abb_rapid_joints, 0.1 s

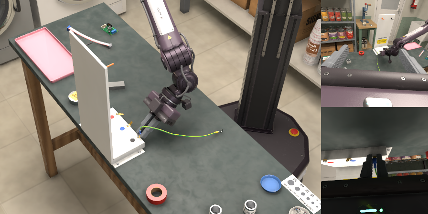R joints 61 57 -99 90 -33 -60 149, 552 -408 36, 53 -52 -67, 71 71 0, 9. L joints 23 47 1 119 -63 19 -114, 490 109 432, 33 -93 -16, -94 -34 4, 110. Torso joints 810. Camera 1581 -222 1242, -69 -9 -72, -15 99 2
T_ROB_R: MoveAbsJ [61.4,57.2,-99.0,90.4,-32.8,-60.4,149.0], vmax, fine, tool0;
T_ROB_R: g_MoveTo 8.6;
T_ROB_L: MoveAbsJ [22.8,47.1,1.3,119.1,-62.7,18.9,-113.8], vmax, fine, tool0;
T_ROB_L: g_MoveTo 110.0;
Set_torso [810.2];

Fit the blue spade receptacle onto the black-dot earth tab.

T_ROB_R: MoveAbsJ [62.7,56.9,-100.9,90.4,-32.9,-60.6,150.0], vmax, fine, tool0;
T_ROB_R: g_MoveTo 27.7;
